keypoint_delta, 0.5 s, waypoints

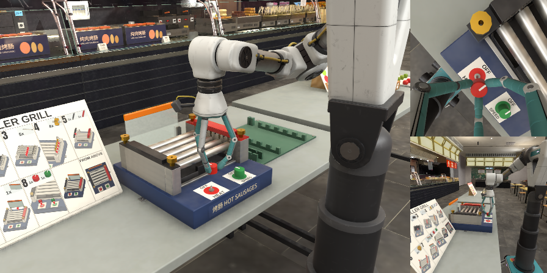R 9 419 841, 1 100 0, 39 0 92, 25, tips 0 -18 198, 17 10 199, -16 10 199. Base. Camera 1326, -1 37 93, 100 2 0

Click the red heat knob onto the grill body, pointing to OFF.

R499527497504500513494501485t500510497i484491494m516491494 B500500500
